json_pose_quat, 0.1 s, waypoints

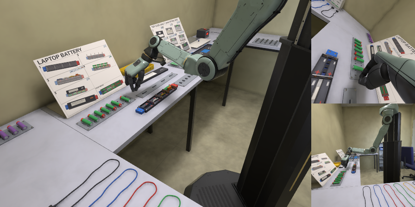R 477 -420 821, 11 -9 -99, 95 32 7, 0, tips 20 49 149, 22 64 150, 8 52 89, -13 48 79. Base. Camera 509 555 1334, -13 -84 -54, -99 16 -2
{"arm": {"position": [0.477, -0.420, 0.821], "rotation": [0.070, 0.584, 0.809, -0.006], "gripper": 0.000, "thumb": [0.020, 0.049, 0.149], "index": [0.022, 0.064, 0.150], "middle": [0.008, 0.052, 0.089], "ring": [-0.013, 0.048, 0.079]}, "base": [0.000, 0.000, 0.000]}

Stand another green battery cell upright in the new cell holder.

{"arm": {"position": [0.493, -0.414, 0.818], "rotation": [0.057, 0.545, 0.836, -0.001], "thumb": [0.020, 0.041, 0.149], "index": [0.022, 0.072, 0.150], "middle": [0.007, 0.052, 0.089]}}
